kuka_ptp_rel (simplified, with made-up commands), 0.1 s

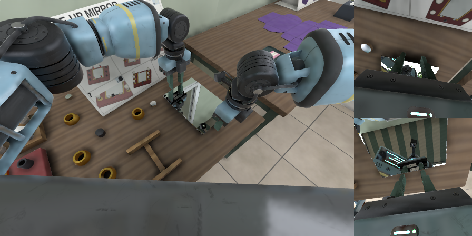R joints 134 39 -110 121 -90 73 39, 434 -143 835, 4 3 -100, 68 -74 0, 40. L joints 124 4 -101 56 101 -82 93, 617 23 835, -3 -3 -100, 68 -73 0, 40. Torso joints 342. Base. Camera 204 2 1228, 52 2 -85, 4 -100 0

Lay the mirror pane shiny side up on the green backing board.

R: PTP_REL {A1 -0.10, A2 -0.10, A3 0.01, A4 -0.28, A5 -0.02, A6 -0.03, A7 -0.16}
L: PTP_REL {A1 0.07, A2 0.14, A3 0.02, A4 0.55, A5 -0.05, A6 0.03, A7 0.41}
